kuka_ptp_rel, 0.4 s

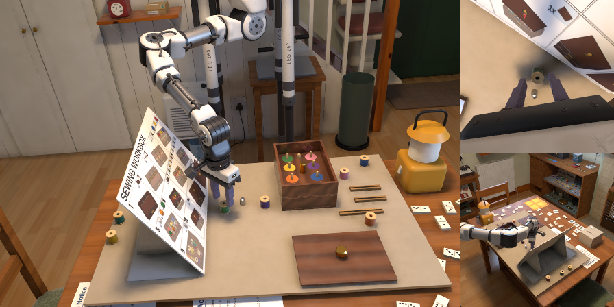R joints 58 93 -110 95 91 -69 -99, 751 -113 73, 0 0 -100, -70 -72 0, 44. Torso joints 686. Base. Camera 1589 -32 789, -83 -5 -56, 1 100 -9

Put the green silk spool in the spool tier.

PTP_REL {A1 -0.57, A2 -2.12, A3 -1.45, A4 -1.13, A5 -1.95, A6 1.30, A7 0.19}
SET_torso({t1 1.6})
